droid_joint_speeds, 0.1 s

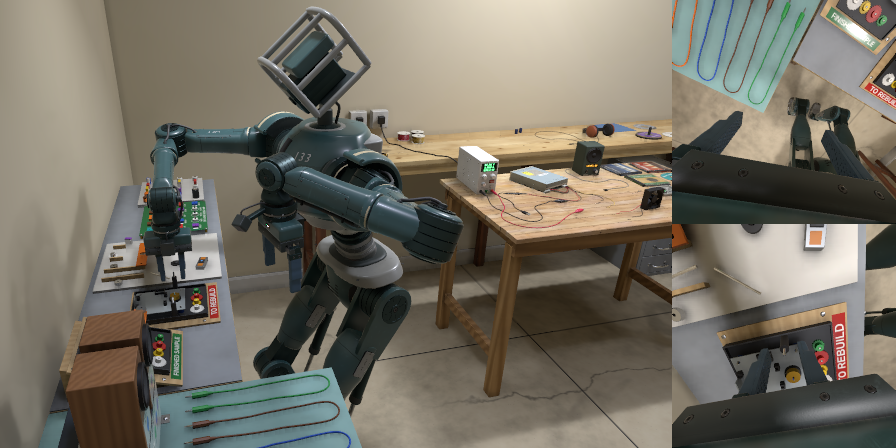R joints 92 34 -104 108 -92 78 -1, 419 -109 64, 0 0 -100, -96 26 0, 38. L joints 127 79 -104 136 -68 101 -121, 284 289 232, -1 0 -100, 0 -100 0, 110. Torso joints 379. Base. Camera 646 1144 755, -45 -79 -41, -87 49 0

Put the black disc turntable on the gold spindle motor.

[0.01, 0.85, -0.09, 0.46, -0.14, -0.02, -0.38, 0.66, 0.00, 0.00, 0.00, 0.00, 0.00, 0.00, 0.00, 0.00, 0.000, 0.000, 0.000, 0.00]
